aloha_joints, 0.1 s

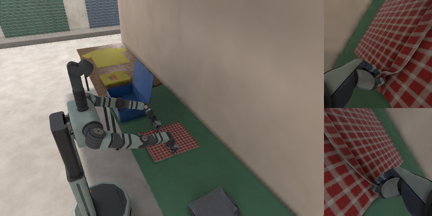R joints 63 10 112 28 47 24 -101, 629 -149 21, -24 -4 -97, 96 15 -24, 0, tips 13 37 103, 18 47 106, 3 46 105, -11 42 102. L joints 63 11 112 32 47 26 -99, 628 148 21, -23 4 -97, -96 13 23, 0, tips 15 -36 103, 18 -47 106, 3 -44 104, -11 -40 102. Torso joints 837. Base. Camera 17 -1151 1330, 37 72 -59, 90 -45 2
[1.095, 0.198, 1.955, 0.551, 0.817, 0.452, -1.727, 0.00, 0.015, -0.036, 0.103, 0.018, -0.047, 0.106, 0.003, -0.044, 0.104, -0.011, -0.040, 0.102, 1.108, 0.176, 1.956, 0.492, 0.823, 0.419, -1.759, 0.00, 0.013, 0.037, 0.103, 0.018, 0.047, 0.106, 0.003, 0.046, 0.105, -0.011, 0.042, 0.102, 0.837, 0.000, 0.000, 0.000]

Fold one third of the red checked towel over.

[1.095, 0.198, 1.955, 0.552, 0.818, 0.451, -1.727, 0.00, 0.014, -0.046, 0.099, 0.017, -0.038, 0.102, 0.003, -0.043, 0.104, -0.011, -0.040, 0.102, 1.103, 0.190, 1.955, 0.521, 0.828, 0.427, -1.746, 0.01, 0.014, 0.045, 0.099, 0.017, 0.039, 0.102, 0.004, 0.044, 0.103, -0.011, 0.042, 0.102, 0.837, 0.000, 0.000, 0.000]
